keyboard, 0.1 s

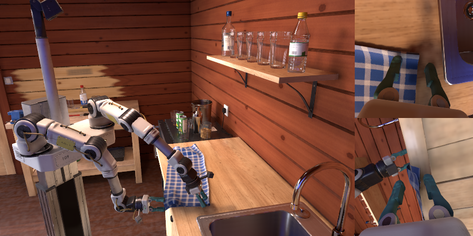R -93 770 1023, 100 0 -8, 0 100 -1, 36. L 100 741 1007, 46 88 -8, -18 0 -98, 43. Camera 1678, -1 32 95, 100 3 0

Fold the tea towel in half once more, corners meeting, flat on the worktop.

R> d3 L> f2
